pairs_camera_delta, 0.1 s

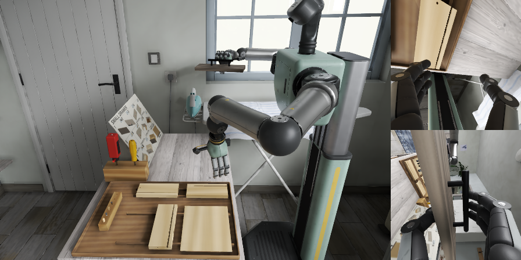R 138 -359 1432, -30 42 -85, -3 -90 -44, 47, tips 0 -34 145, 23 31 146, 0 31 146, -23 31 147. L 87 138 1105, 4 69 72, -25 -69 68, 98, tips 0 58 145, 23 -57 147, 0 -57 147, -23 -57 147. Base. Camera 725, -2 -91 -42

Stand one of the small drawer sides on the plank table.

R: position x=+0 y=-1 z=+0 rotation rx=+0.1 ry=+0.0 rz=+0.0 grip=-15 thumb thumb_x=+0 thumb_y=+37 thumb_z=-14 index index_x=+0 index_y=-20 index_z=-5 middle middle_x=+0 middle_y=-21 middle_z=-5 ring ring_x=+0 ring_y=-21 ring_z=-6 | L: position x=+3 y=+6 z=+2 rotation rx=-4.4 ry=+3.9 rz=+2.8 grip=+1 thumb thumb_x=+0 thumb_y=+0 thumb_z=+0 index index_x=+0 index_y=+0 index_z=+0 middle middle_x=+0 middle_y=+0 middle_z=+0 ring ring_x=+0 ring_y=+0 ring_z=+0 | base forward=+0 left=+0 turn_left=+0.0
